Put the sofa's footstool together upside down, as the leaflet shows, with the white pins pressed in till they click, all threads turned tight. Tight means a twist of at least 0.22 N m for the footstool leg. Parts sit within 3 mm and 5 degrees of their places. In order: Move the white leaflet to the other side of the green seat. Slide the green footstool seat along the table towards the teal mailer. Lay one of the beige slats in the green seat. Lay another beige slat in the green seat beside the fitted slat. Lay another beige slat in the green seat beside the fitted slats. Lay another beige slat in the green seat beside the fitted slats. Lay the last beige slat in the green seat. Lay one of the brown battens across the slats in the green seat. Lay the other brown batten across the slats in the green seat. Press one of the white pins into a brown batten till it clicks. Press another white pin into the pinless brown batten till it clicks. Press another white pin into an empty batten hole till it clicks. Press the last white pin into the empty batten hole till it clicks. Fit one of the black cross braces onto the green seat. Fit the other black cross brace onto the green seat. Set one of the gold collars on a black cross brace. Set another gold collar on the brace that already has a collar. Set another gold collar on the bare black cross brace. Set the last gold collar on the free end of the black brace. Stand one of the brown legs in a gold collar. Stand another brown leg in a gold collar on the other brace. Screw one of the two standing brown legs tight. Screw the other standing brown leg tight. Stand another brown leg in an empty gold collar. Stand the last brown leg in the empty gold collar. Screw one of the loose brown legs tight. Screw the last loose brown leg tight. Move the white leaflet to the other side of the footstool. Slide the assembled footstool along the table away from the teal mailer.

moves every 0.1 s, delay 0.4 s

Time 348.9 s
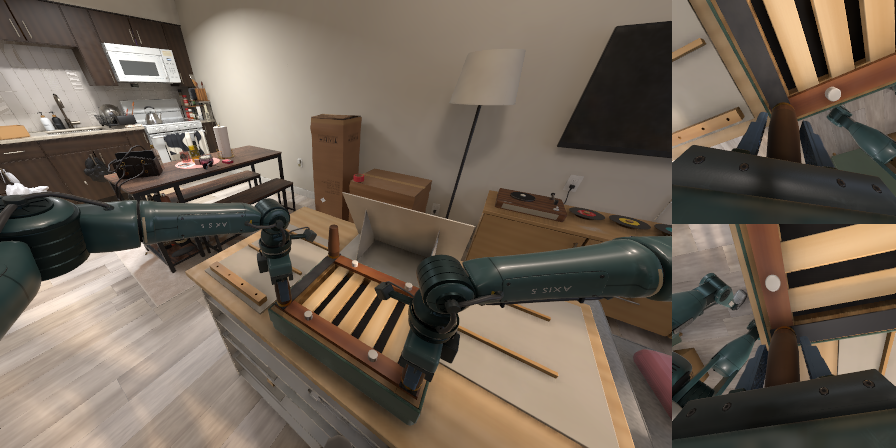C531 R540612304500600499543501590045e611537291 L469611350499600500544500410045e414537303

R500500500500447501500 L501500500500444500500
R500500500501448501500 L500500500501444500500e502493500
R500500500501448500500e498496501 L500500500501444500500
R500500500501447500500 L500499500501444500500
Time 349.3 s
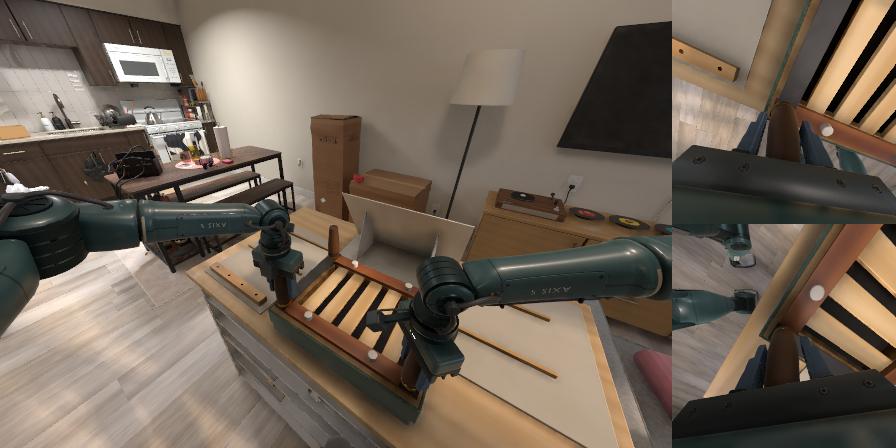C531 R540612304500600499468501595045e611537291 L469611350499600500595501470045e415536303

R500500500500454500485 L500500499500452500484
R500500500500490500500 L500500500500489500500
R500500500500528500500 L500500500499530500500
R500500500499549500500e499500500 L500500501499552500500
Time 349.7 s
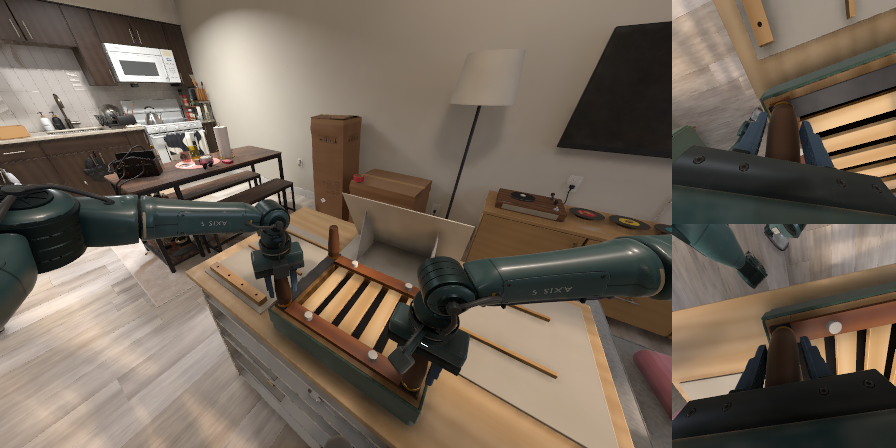C531 R540612304500600499411500546045e611536291 L469611351499600500587501548045e415534304

R500500500499553500500 L500500501500556500500
R499500500500553499500 L501500501500556500500
R499500500500553499500 L501500501500556500500
R499500500499553500500e500499500 L501500501500556499500
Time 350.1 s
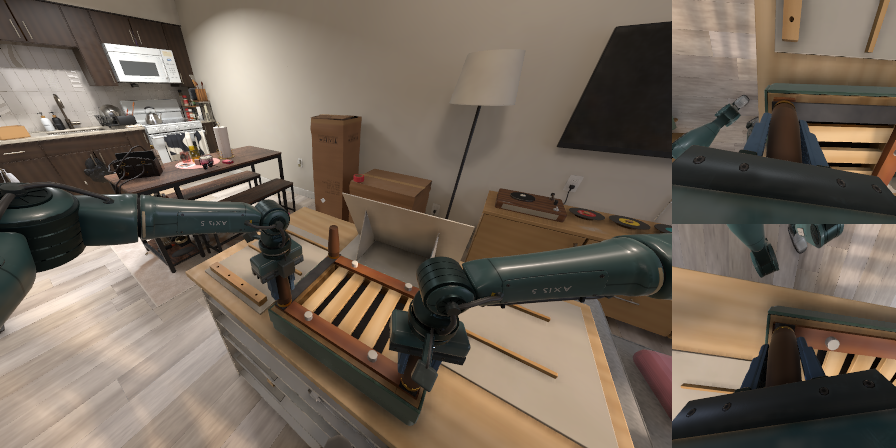C531 R540612304500600499404501529036e611537291 L469611350499600500577501564035e415534304

R499500500499553500500 L501500501500556499500
R499500500499553500500 L501500501500556499500e500500500
R499500500499553500500 L502500501499556499500
R499500501499553500500 L502500501499556499500
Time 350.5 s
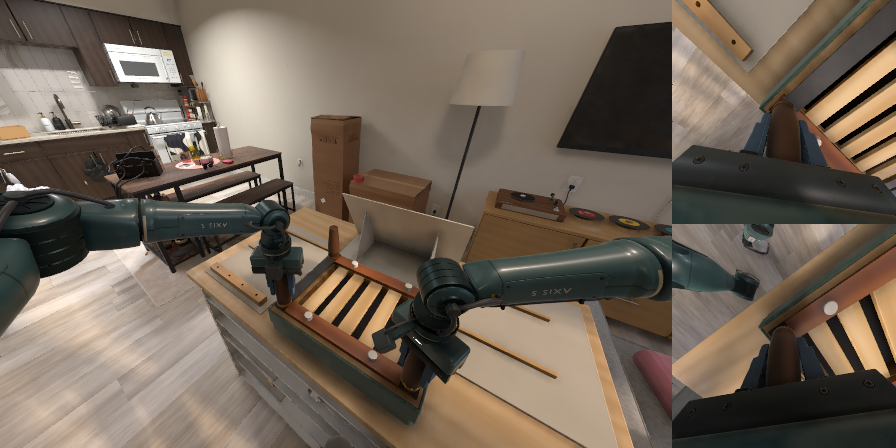C531 R540612304501600500452500588036e611537291 L469612350499600500599501489035e415536304

R499500501499553500500e501500500 L502500501499556499500
R499500501499553500500 L502500501499556498500
R499500501499553500500 L502500500499556498500
R499500501499553500500 L502500500499556499500
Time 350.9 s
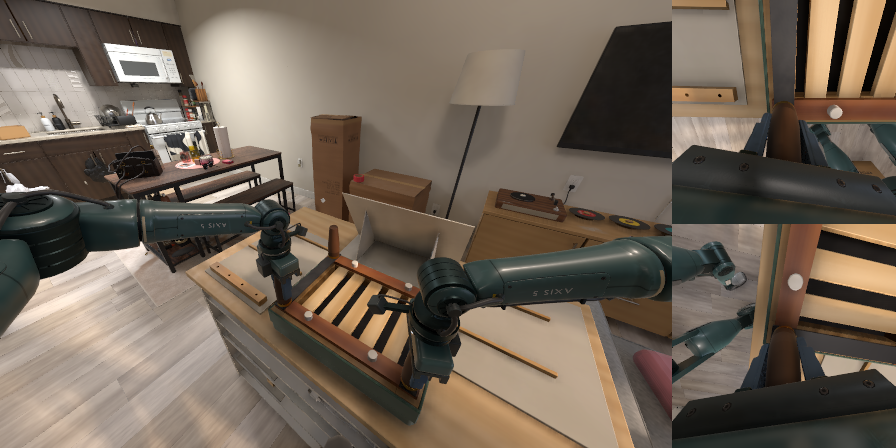C531 R540612304501600500526500596036e611537291 L468611350498600500560501420035e415537304

R499500501500553500500e500501500 L502500500499556499500
R500500501500553500500 L502500500499556499500
R500500501500553500500 L502500500499556500500
R500500501500553500500 L502500500499556500500e502500501
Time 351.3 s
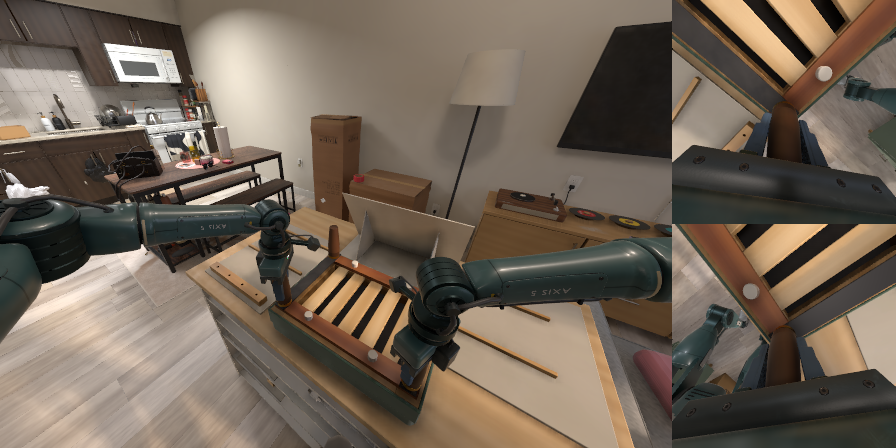C531 R540612304501600499590500543036e611539291 L468611350499600500474500403035e414539303

R500500501500553499500 L502500500499556500500
R500500501500553499500e499500501 L501500499499556500500
R500500501499553499500 L501500499499556500500
R500500501499553499500 L501500499499556500500
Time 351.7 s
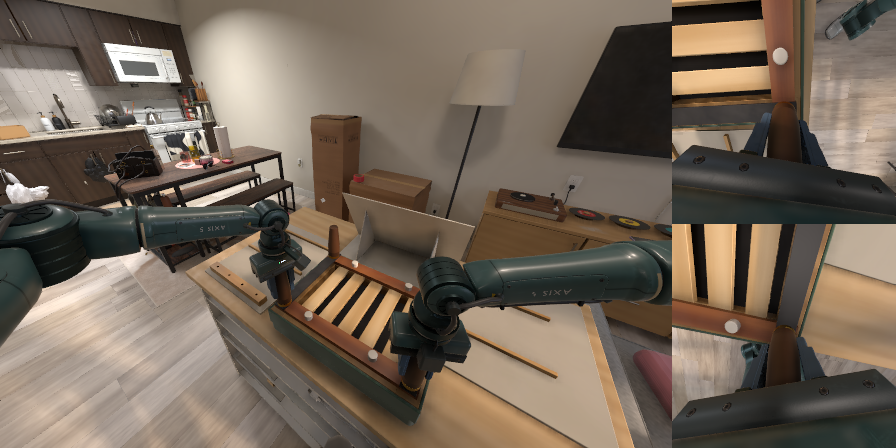C531 R540612304500600499597500477036e612539291 L469611351499600501417500444035e413540303

R500500501499549499500e499501501 L501500499499553500500
R500500501499531499500 L501500499499534500500
R501500501499512500500 L501500500500513500500
hold
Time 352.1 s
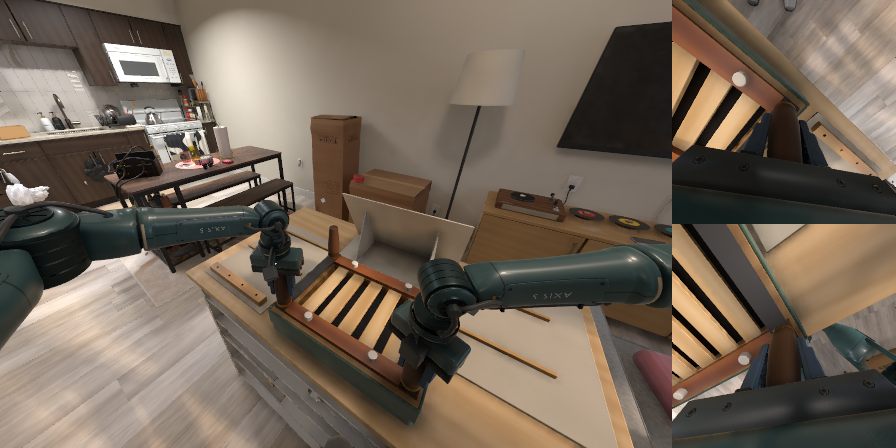C531 R540613304500600500554500416036e612540290 L469612351500600500402499521035e413541303

L501500500500500500500
R500500501500496499510 L500500500500496500510
R500500501500479499500 L500500500500478500500
R500500500500459500500 L500500500500457500500
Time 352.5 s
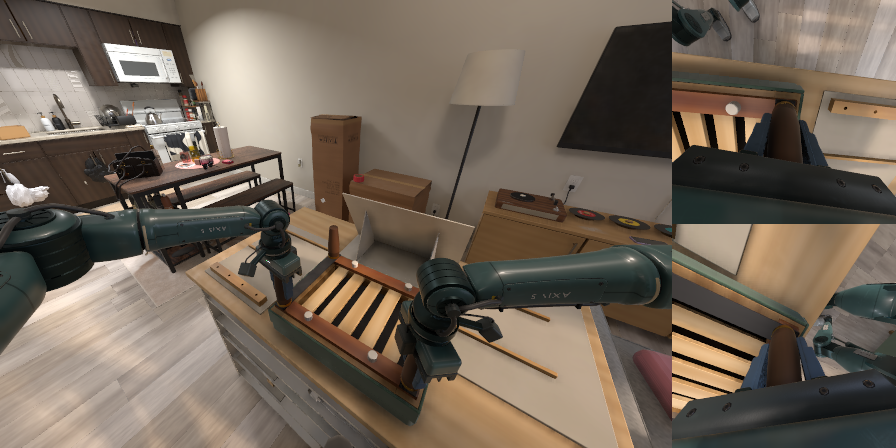C531 R540613304500600500510500400036e612541290 L469612351499600500425499566035e413541303

R501500499500449501500e501498500 L500500500500446500500e503495500
R501500499500447501500 L500500500500444501500
R500500500500447500500 L500500500500444501500
R500500500500447500500e499497501 L500500499500444500500
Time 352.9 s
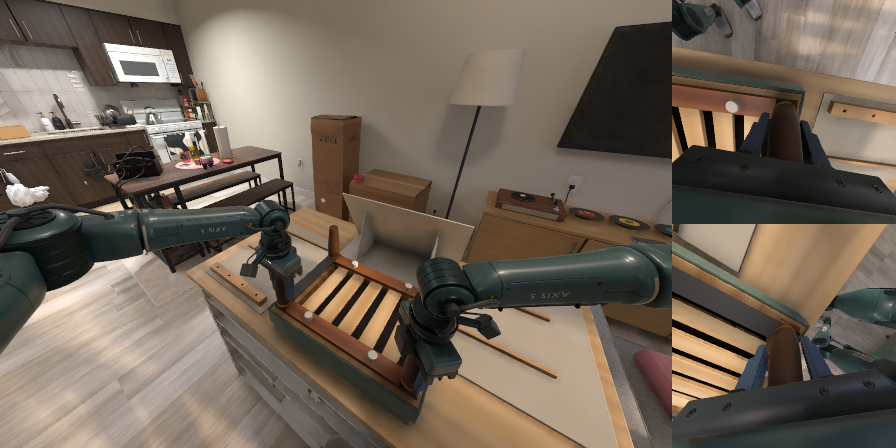C531 R540613304500600500522500402046e611541291 L469612350499600500417500556045e413541303

R500500500501447500500 L499500500501445500500
R500500500501448501500 L499500500501445500500
R500500500500448501500e500496500 L500500500500444500500
R500500500500447501500 L500500500500444500500
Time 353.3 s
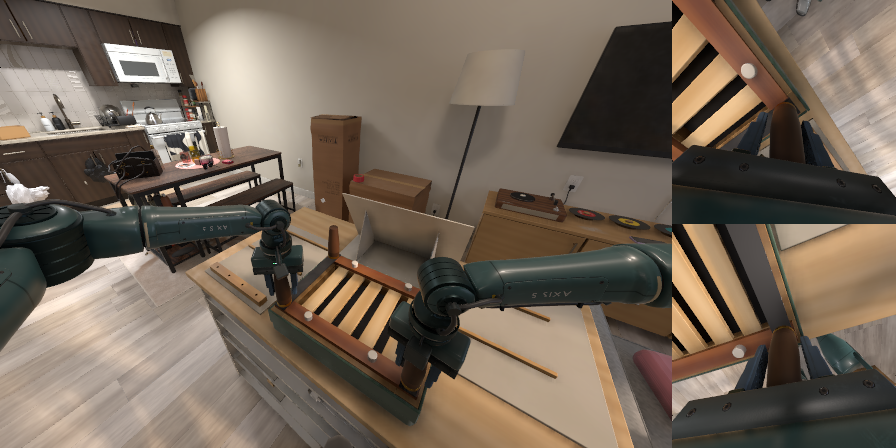C531 R540613304500600499583499444046e611540291 L469612351499600500402499480045e414540304

R500500500501447501500 L500500500501444500500e502495501
R500500500501447500500 L500500500501444500500
R500500500501447500500 L501499500500444500500
R500500500500447500500e498497501 L500500500500445500500
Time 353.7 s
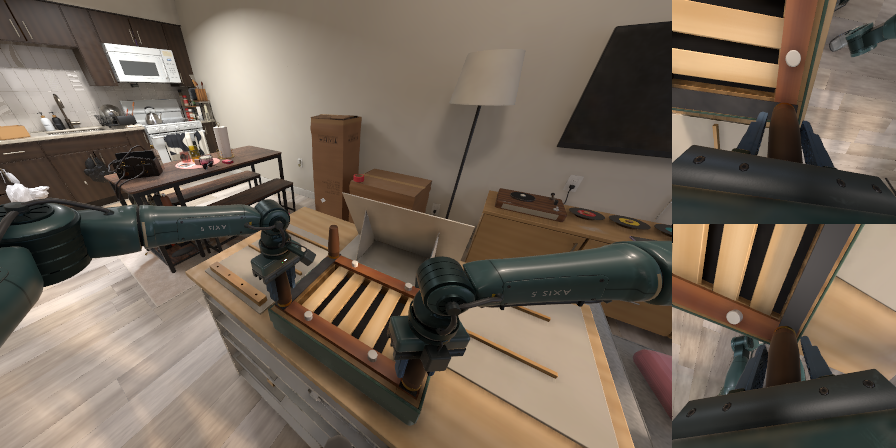C531 R540612304500600499599500516046e611539291 L469612350499600500447499415045e414539303

R500500500500448501500 L500500500500445501500
R500500500500448501500 L500500500500444500500e501496500
R500500500500447501500 L500500500501444500500
R500500500500447500500e499496501 L499500500501444500500
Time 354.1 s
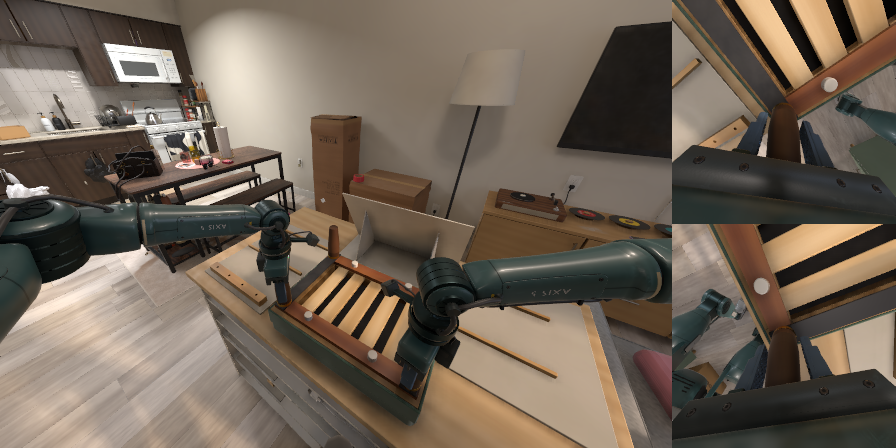C531 R540612304500600499551500586046e611538291 L469612350499600500535500406045e414538303

R500500500501447500500 L500500500500444500500
R499500500501447501500 L500500500500444500500
R500500500500447501500e500498500 L500500500500445501500e504494501
R500500500500447501500 L500500500500445501500
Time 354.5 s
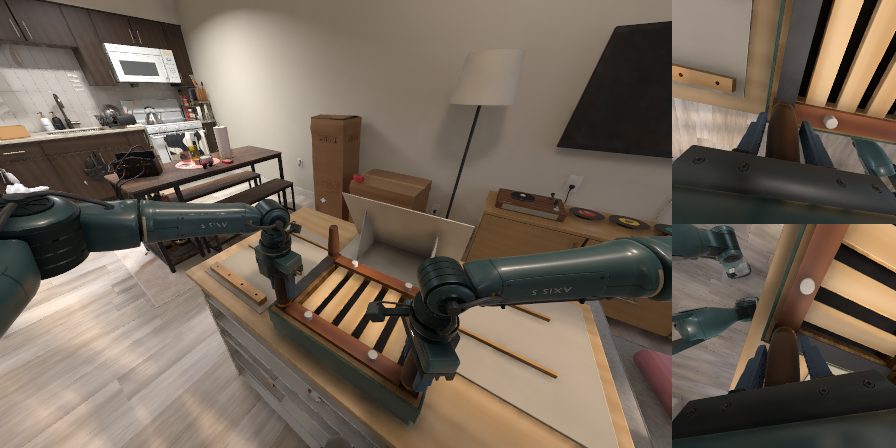C531 R540612304500600499487501599046e611537291 L469611350499600500587501451045e414537303

R500500500500447500500 L500500500501444500500
R500500500500455500484 L500501499500451500485
R500500500500490500500e500498500 L500500500500489500500
R500500500500529500500 L500500501500530500500
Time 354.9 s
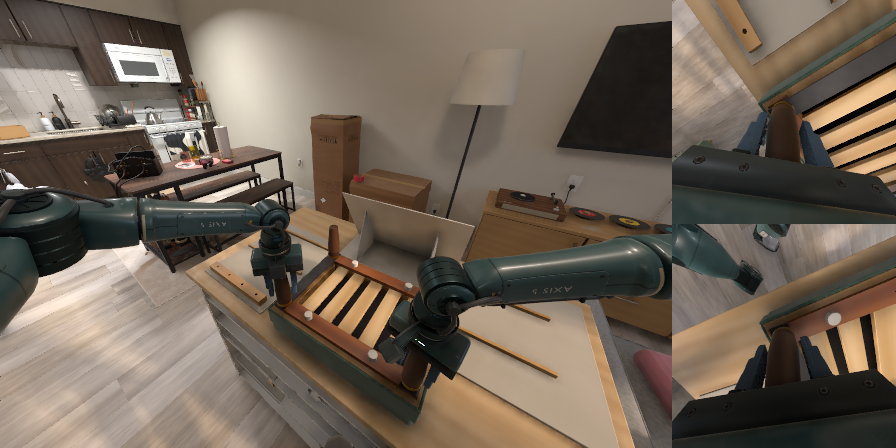C531 R540612304500600499422501562046e611536291 L469611350499600500596501529045e415535304

R500500500500549500500 L501500501500552500500
R500500500500553499500 L501500501500556499500e499502500
R500500500500553499500 L501500501500557499494
R499500500499553499500e500499501 L501500501500557500500
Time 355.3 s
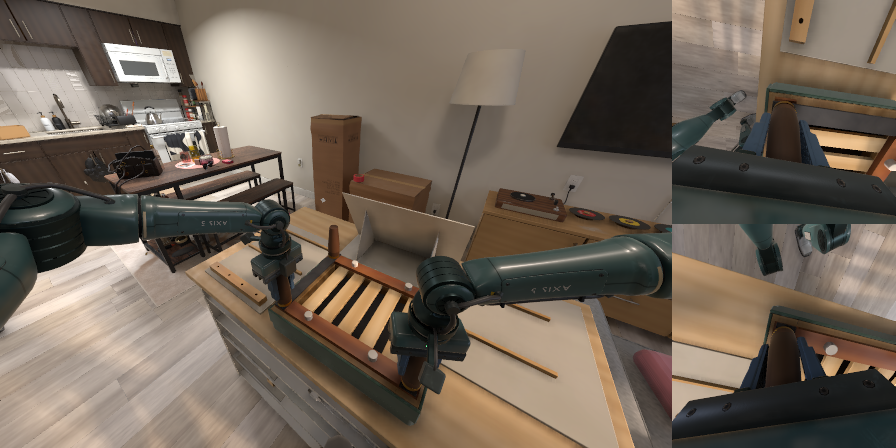C531 R540612304500600499402501521036e611536291 L469611350499600500571501571036e415534304

R499500500499553500500 L501500501500556500500
R499500500499553500500 L501500501500556500500
R499500500499553500500 L501500501499556499500
R499500500499553500500e500500500 L501500501499556499500
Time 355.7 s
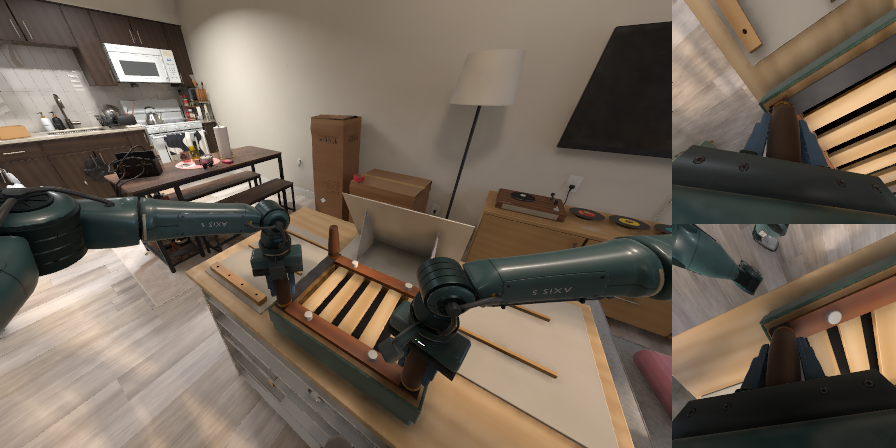C531 R540612304500600500436501577036e611537291 L469612350499600500600501509035e415535304

R499500501499553500500 L501500501500556499500e501501501
R499500501499553500500 L502500501500556499500
R500500501499553500500 L502500500499556499500
R499500501499553500500 L502500500499556499500
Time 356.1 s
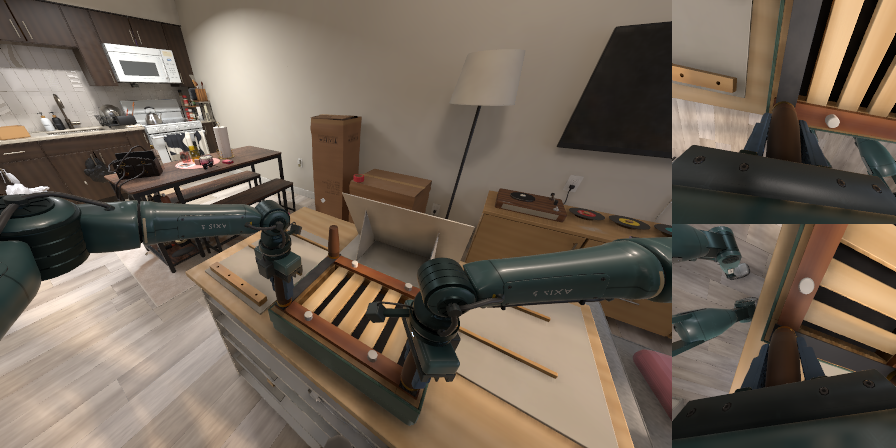C531 R540612304500600500517500598036e611538291 L468612350498600500568501427035e414538304

R499500501499553500500e501501500 L502499500499556499500
R500500501499553500500 L502499500498556499500
R500500501500553500500 L502499500498557499500
R500500501500553500500 L502499500498557500500
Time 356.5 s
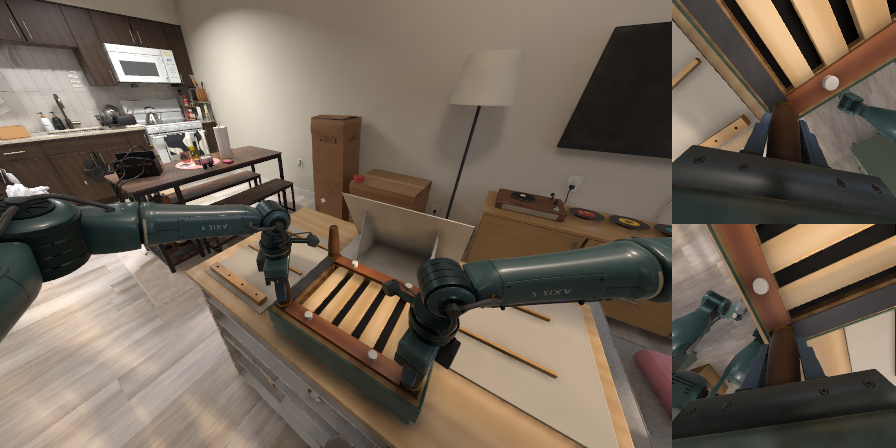C531 R540612304501600500581500559036e611539291 L469612350498600501494500400035e414538304

R500500501500553500500e500500500 L501499500499556500500e501500500
R500500501500553499500 L501499500499556500500
R500500501499553499500 L501499500499556500500
R500500501499553499500 L501499500499556500500
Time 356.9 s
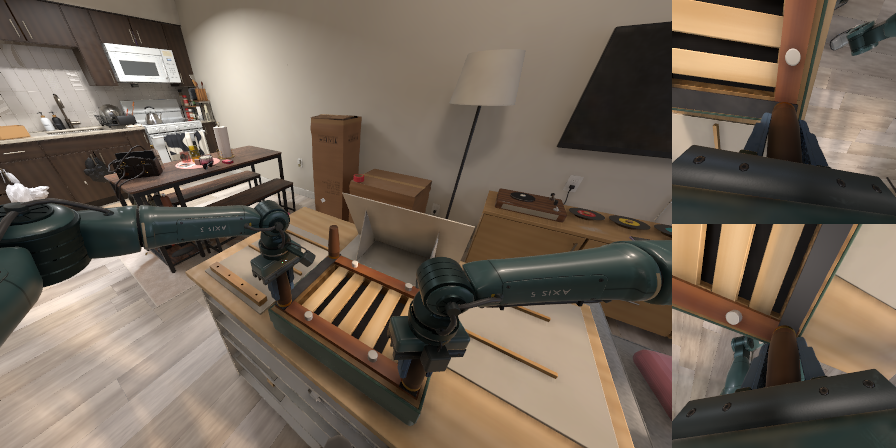C531 R540612304500600499600500496036e611539291 L469612350499600500430500429035e413540303

R500500501499553499500e499501501 L501499500500556500500
R500500501499549499500 L501499500500552500500
R500500501499532499500 L501499500500533500500
L501499500500513500500
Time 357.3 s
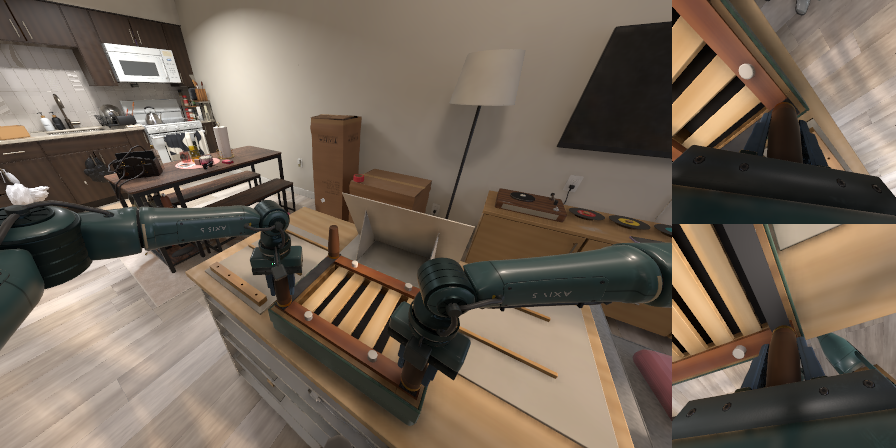C531 R540612304500600499569500427036e612540290 L469612350499600500400499502035e413540303

hold
hold
R500500501500477500510 L501499500500477500510
R500500501500453501500e499497500 L501499500500454500500e502496501
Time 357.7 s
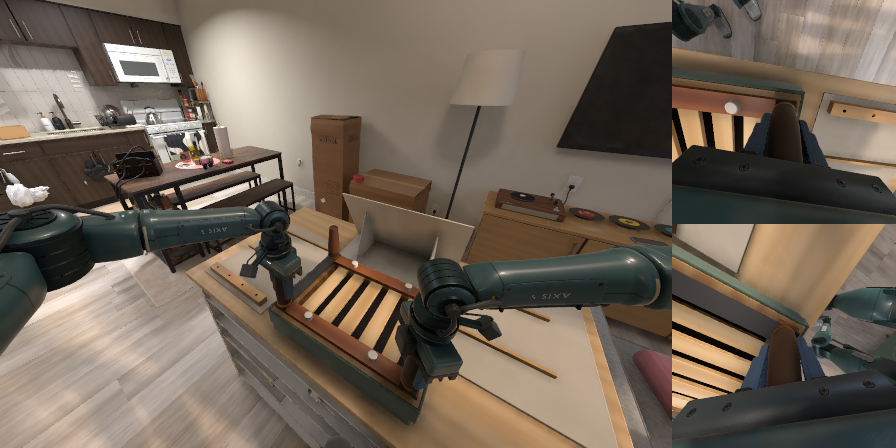C531 R540613304500600499511499401036e612541290 L469612350499600500423499564035e413542303

R500501500500443501500 L500500500500443500500
R500500499500443500500 L499501500500442500500
R500500499501442500500e498497501 L499501500500442500500
R500500500501442501500 L499500500500443501500
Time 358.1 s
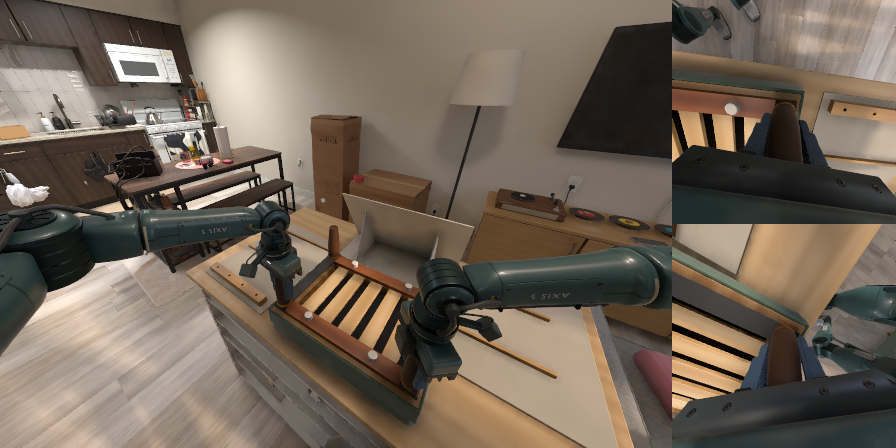C531 R540613304500600500520500402041e612541291 L469612350499600500418499557039e413542303

R500500500500442501500 L500500500501443501500
R500500500500443500500e499496501 L500500499501442500500e500494500
R500500500501443500500 L500500500500442500500
R500500500501443501500 L500499500500442500500
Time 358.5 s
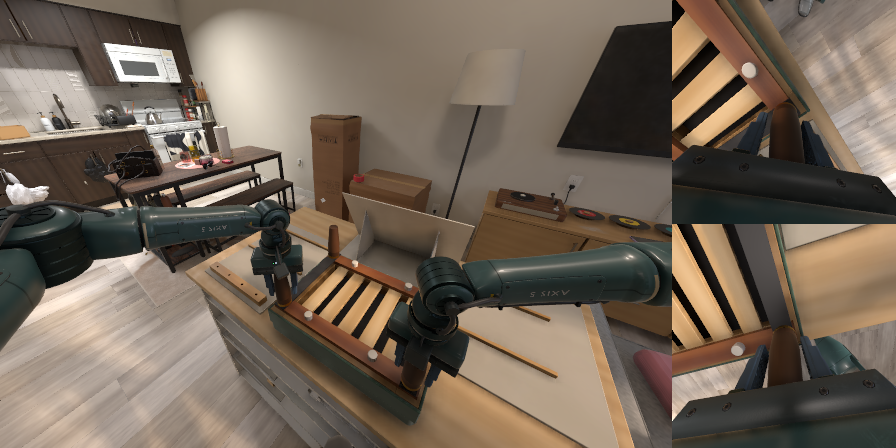C531 R540612304500600499586499449046e611540291 L469612351499600500403499478045e414540303

R501500500500442501500e501497499 L500500500500443500500
R500500500500442501500 L500500500501443500500
R500500500501442500500 L499500500501443500500
R500500500501443501500e499497500 L500500500500442500500
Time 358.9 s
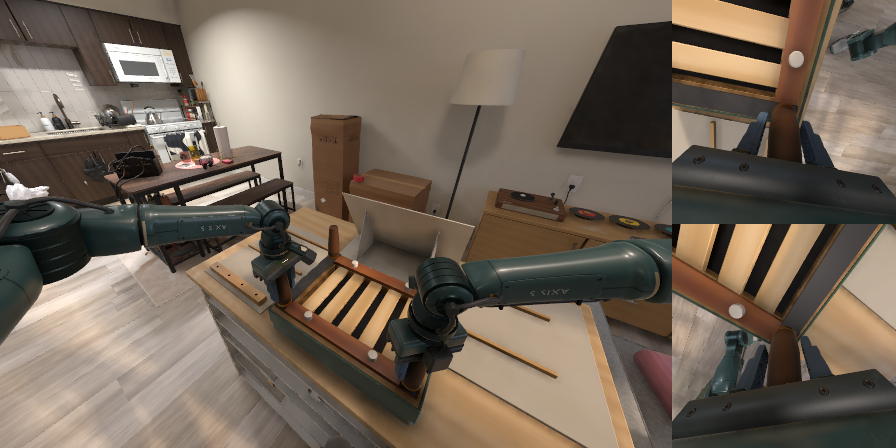C531 R540613304501600499595500530046e611538291 L469612350499600500451499413045e414539303

R500500500500443501500 L500500500500442500500
R500500500500442500500 L500500500500443501500
R500500500500442500500 L500500500500443501500e502494500
R500500500501443501500 L500500500501442500500
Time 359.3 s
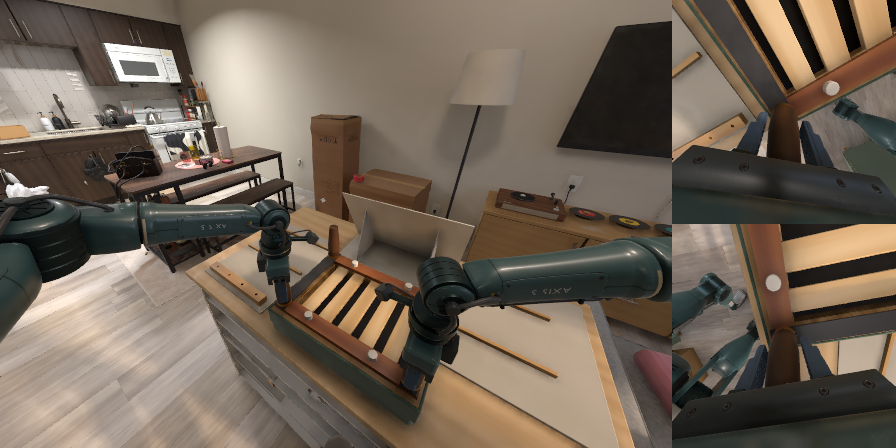C531 R540612304500600500532500595046e611537291 L469612350499600500541500409045e414538303

R500500500501443501500e499496500 L500500500501442500500
R500500500500442501500 L500501500500443500500
R500500500500442500500 L500500500500443500500
R500500500500443500500 L500500500500443501500
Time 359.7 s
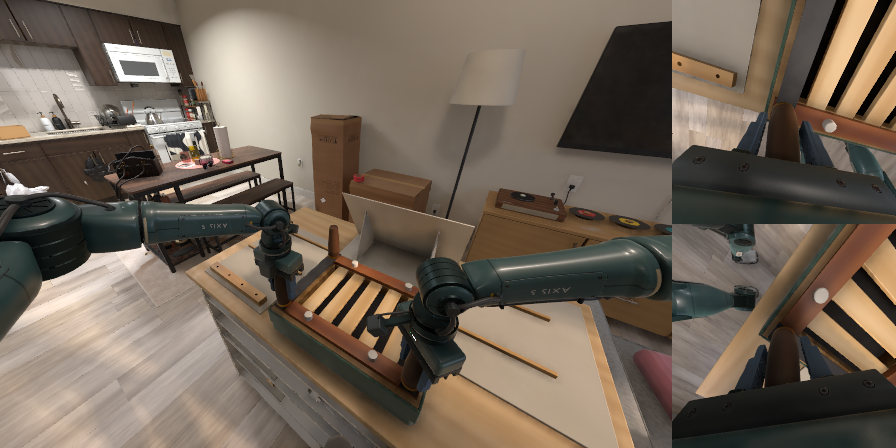C531 R540613304501600499460501592046e611537291 L469612350499600499592501460045e415537304

R500500500501443501500e499496500 L500499500500442501500
R500500500500442501500 L500500500501442500500
R500500500500442500500 L500500500501443500500e502494500
R500500500501443501500 L500500500500443500500
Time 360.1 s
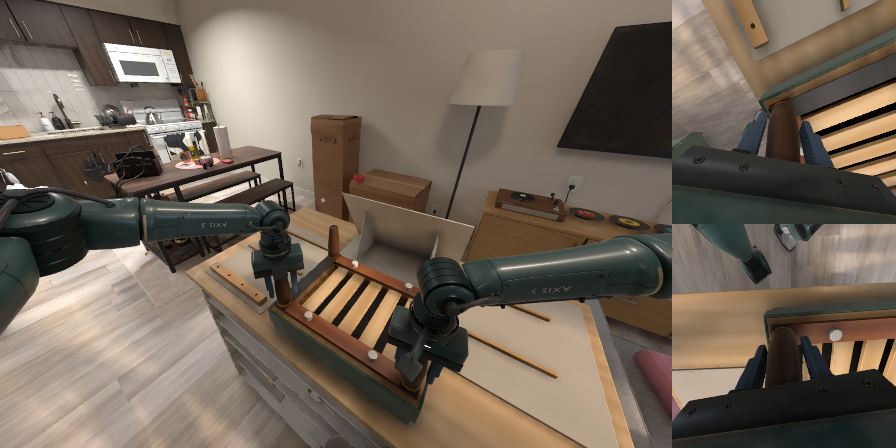C531 R540613304500600499402501522046e610536291 L469612350499600500586501550045e415535304

R500500500501443501500 L501500500500442500500
R500500500501450501460e499497500 L500500500500450500460
R500500500500488500460 L500500500500488500460
R500500500500529499460 L499500500500529500460
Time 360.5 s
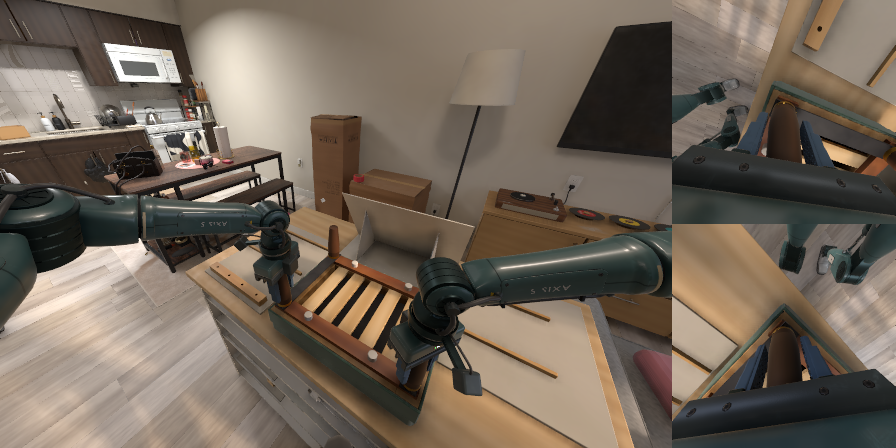C531 R540613304500600499413500451046e610535291 L469612350499600500531500595045e416533304

R500500500499551499500 L500500500500551500500
R500500500499555499500e500500500 L500500500500556500500e499502500
R500500500500556499500 L500500500499556500500
R500500500500556499500 L500500501499555500500
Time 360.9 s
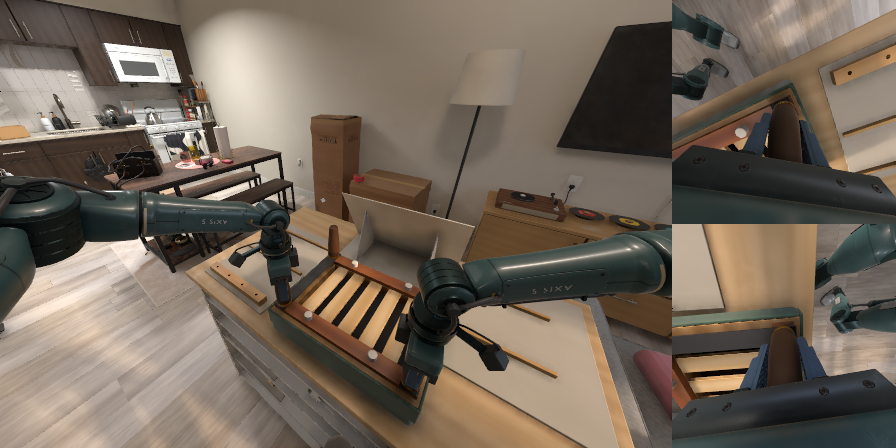C531 R540613304500600499447499415036e610535291 L469612351499600500480500598035e416533304

R500500500500555499500 L500500501499555500500
R500500500499555499500e498500501 L500500501499555500500
R500500500499555499500 L500500501499556500500
R500500500499555499500 L500500501500556500500
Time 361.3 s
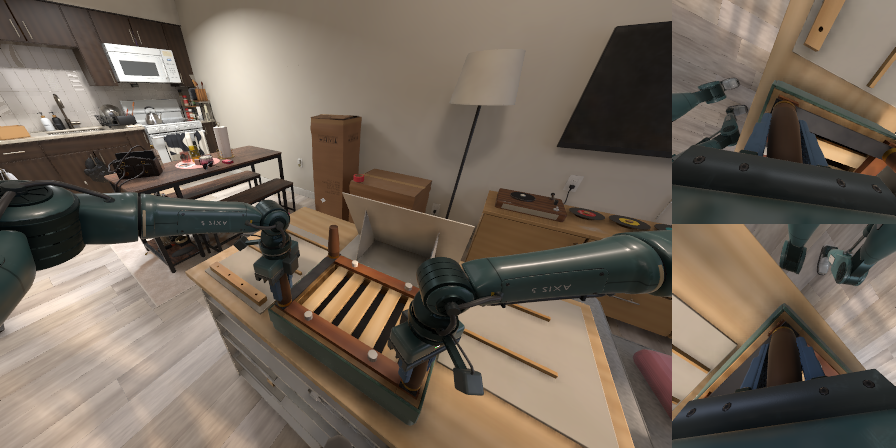C531 R540612304500600499405500468036e610535291 L469612350499600500548500588035e416533304

R500500500499556499500 L501500501500555500500e500501500
R500500500498556499500 L501500502500555500500
R499500500498555499500e498499502 L501500502500556500500
R499500500498555499500 L501500501500556500500
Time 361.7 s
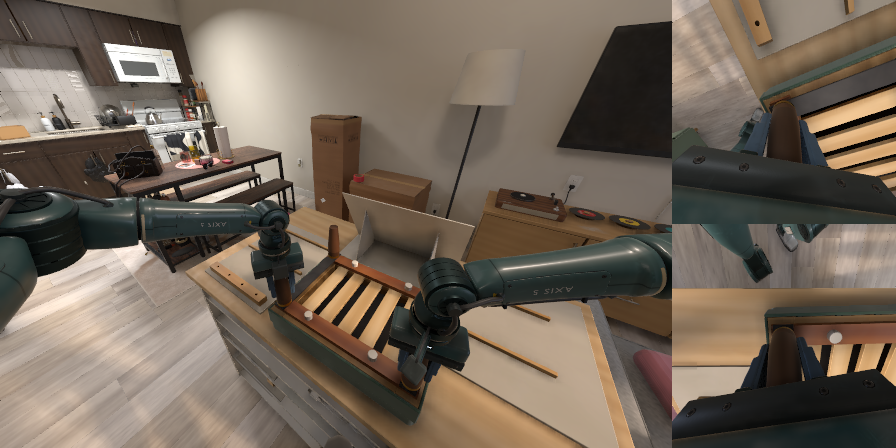C531 R540613304499600500411500546036e611536291 L469612350500600500596501527035e415536304

R499500500498556499500 L502500501500555499500
R499500500498556499500 L502500501500555499500
R499500501498556500500e499502501 L502500501500556499500
R499500501498555501500 L502500501499556499500
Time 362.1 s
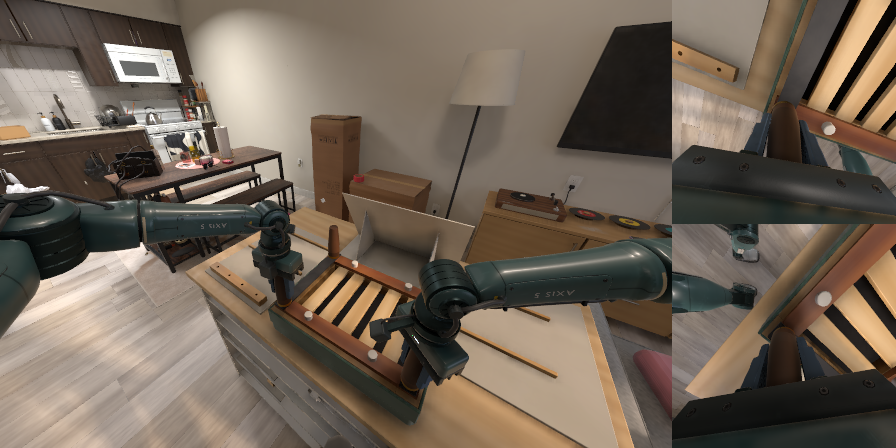C531 R540613304499600501472499596036e611537291 L468612350499600499586501449035e414537304

R499500501498555501500 L502500501499556499500e500501500
R499500501498556501500 L502500500499555499500
R499500501498556501500e502500499 L502500500498555500500
R500500501499553501500 L502500500498552500500
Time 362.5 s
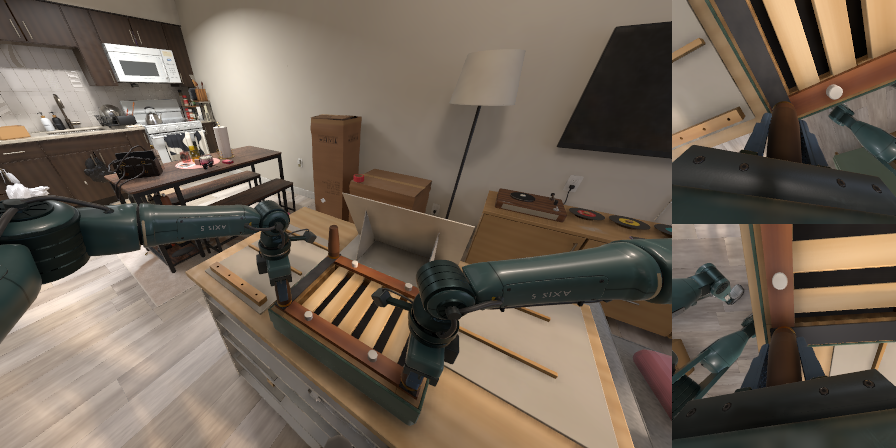C531 R540613304501600501550499587036e611538291 L468612350499600500523501403035e414538303

R500500500500535500500 L502500500499535500500
R500500499500516500500
L501500500500505500500
hold
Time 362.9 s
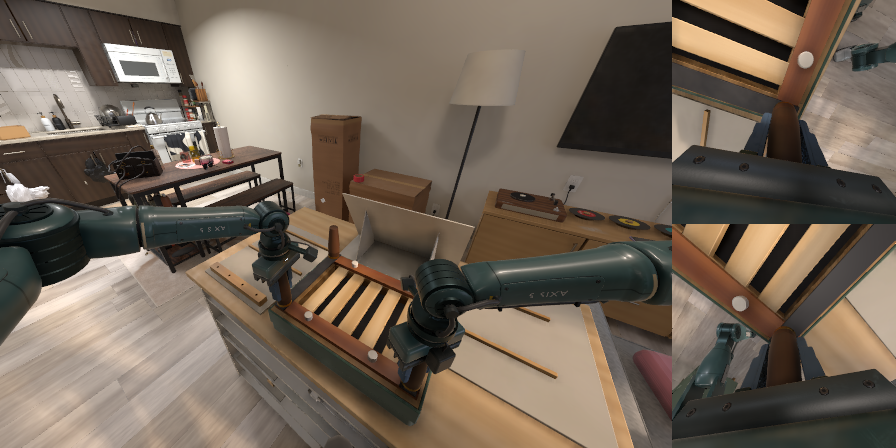C531 R540613304501600499597500526036e611539291 L468612351499600501447500415035e413539303

R500500500500501500515 L501500500500503500515
hold
hold
hold
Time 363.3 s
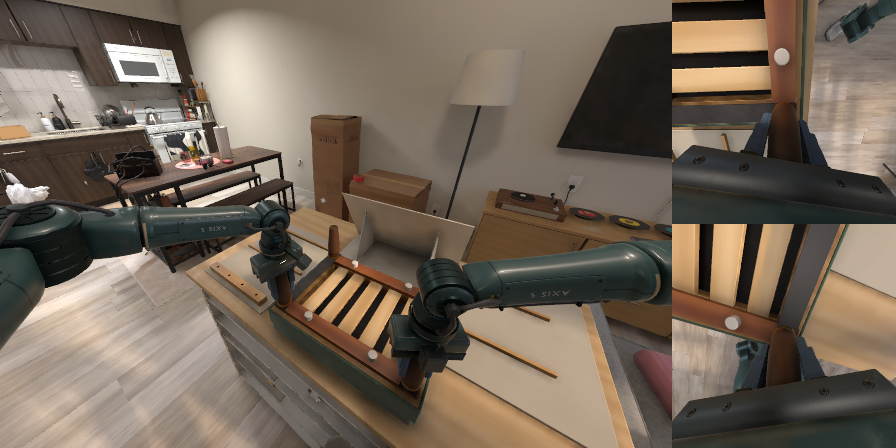C531 R540613304501600500600499496036e611539291 L469612350499600500425499433035e414540303

R500498500 L500498500
R500486500 L500486500
R500471500 L500471500
R500457499499500501500 L500456499
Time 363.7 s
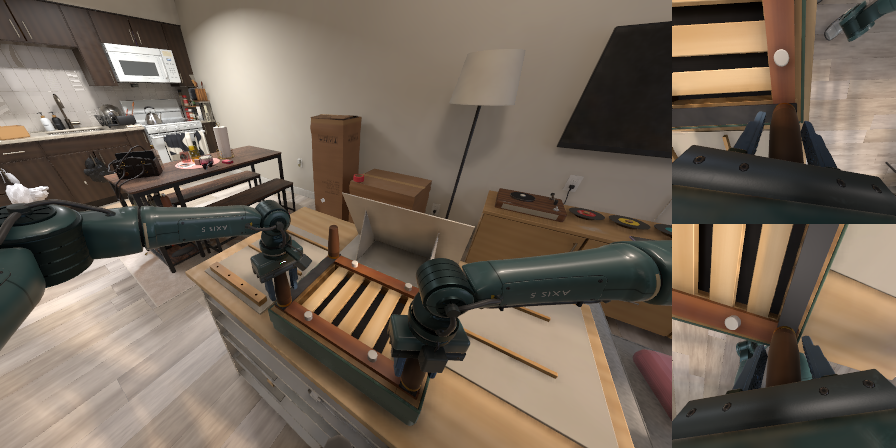C531 R540613304501600500600499495051e611539291 L469612350499600500424499435050e414540303

R500450498 L499448499e498473495
R501448493 L494446498
R502452485e503474489 L486450497
R505464472 L472463495
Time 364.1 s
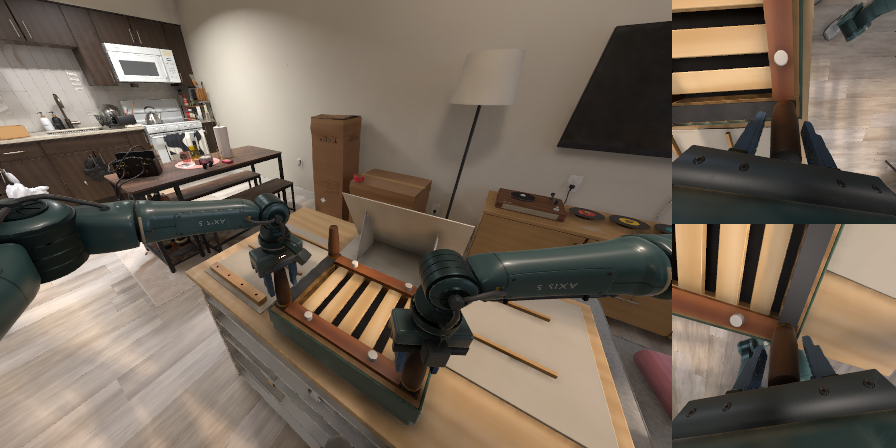C531 R540607304500600500600500495051e612536290 L469606350499600500424499435050e413537303

R507477462 L462476493
R507488465 L464487494
R505493476 L475492496
R502497488 L487497499500500501500
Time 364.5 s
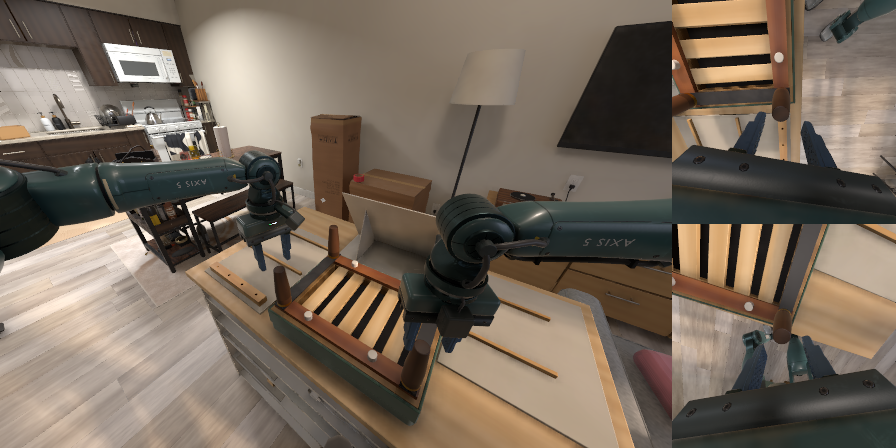C531 R541584299499600499600501495051e615524284 L465582349499600500424499435050e408525298

hold
R500501500500499499500
hold
R500500500500500500500
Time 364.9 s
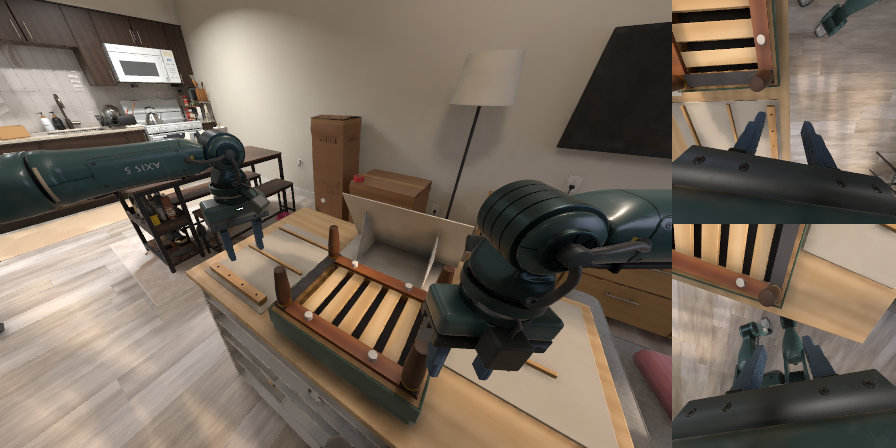C531 R543578287499600499600501495051e618523280 L453577347499600500424499436050e401525293

hold
B501502496
B501506489
B502511480
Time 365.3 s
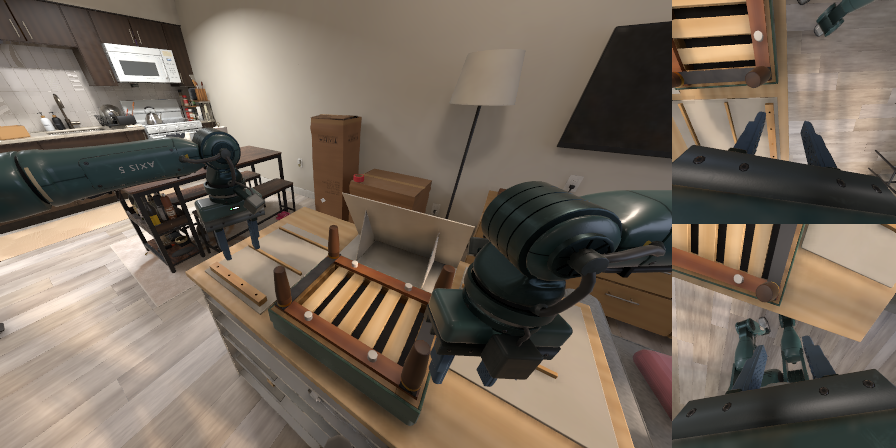C531 R543578286500600499600500496051e618522280 L451577347499600500424499435050e401525293

B502516472
B503520464
B504523457
B506526450
